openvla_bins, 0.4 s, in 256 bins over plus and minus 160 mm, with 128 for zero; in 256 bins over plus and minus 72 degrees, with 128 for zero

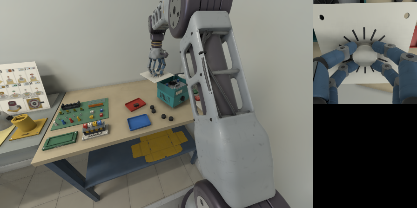R 2 -203 730, 0 78 63, -77 40 -50, 24, tips 19 -20 146, 18 20 146, -18 19 146, -18 -20 146. Base. Head -19 39. Camera 503, 0 -78 -63

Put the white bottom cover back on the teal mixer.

142 136 118 127 129 129 18 128 128 128 128 128 128 128 128 128 128 128 128 128 128 128 128 128
